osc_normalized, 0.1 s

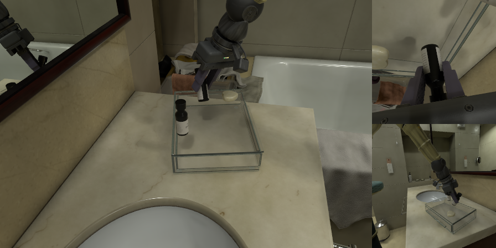R 606 303 119, 34 26 -90, -13 97 23, 27. Camera 40 663 486, 71 -39 -59, -50 -86 -4

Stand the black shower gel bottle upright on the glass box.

[0.015, 0.005, 0.002, -0.018, -0.082, 0.050, 0.66]
